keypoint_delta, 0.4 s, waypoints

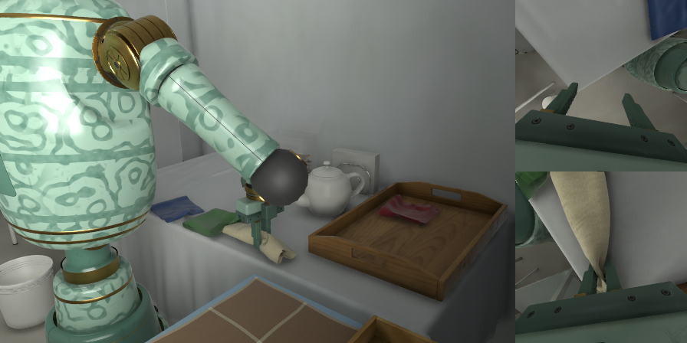R -13 480 908, -1 100 0, 80 1 60, 15. L -493 310 1311, 1 100 1, 3 1 -100, 81. Base. Camera 495, -1 31 95, 100 5 0

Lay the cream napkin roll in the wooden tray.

R500500500503500503496500497 L500500500
